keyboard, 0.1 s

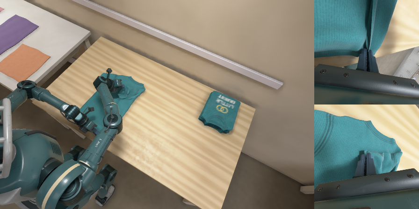R -203 1009 660, 45 79 41, 87 -50 1, 3. L -312 1020 328, 49 82 -31, 70 -58 -42, 3. Base. Camera 1844, 3 89 46, 100 -3 0

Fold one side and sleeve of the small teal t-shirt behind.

R> w1 z11 L> z11
